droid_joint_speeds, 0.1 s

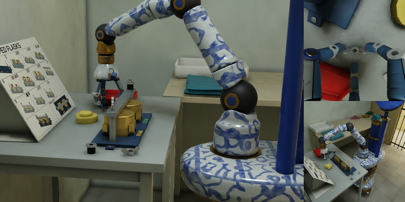R joints 30 29 5 87 -3 64 -21, 508 -222 34, -1 0 -100, 100 -5 -1, 49, tips 0 -32 146, 29 17 146, -28 16 146. Torso joints 361. Base. Camera 222 1305 420, 8 -97 -24, -100 -8 2

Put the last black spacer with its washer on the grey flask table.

[0.03, -0.39, 0.02, -0.05, 0.08, 0.40, -0.04, 0.78, 0.000, -0.014, 0.010, 0.017, 0.013, 0.013, -0.022, 0.010, 0.013, 0.000, 0.000, 0.000, 0.00]
